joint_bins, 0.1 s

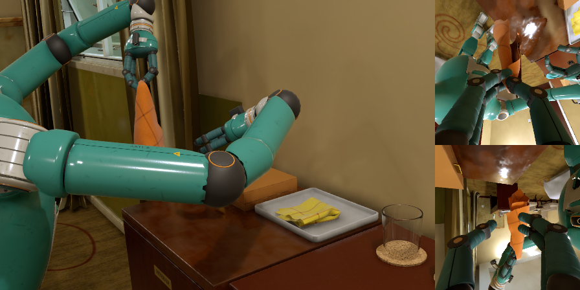R joints 84 49 -41 73 132 -85 -162, 524 -48 214, -34 83 -44, -92 -38 0, 36, tips 0 -27 145, 12 26 146, -12 26 147. L joints 123 69 -68 90 -41 98 15, 435 121 350, -29 -42 -86, 73 -68 9, 0, tips 0 0 144, 12 0 145, -12 -4 146. Torso joints 421. Base. Camera -34 -1065 520, 48 84 -26, 86 -51 -7

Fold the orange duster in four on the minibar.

128 128 128 128 128 128 128 73 128 128 128 128 128 128 128 128 128 127 124 129 124 128 134 119 0 128 128 128 128 128 128 128 128 128 128 128 128 128
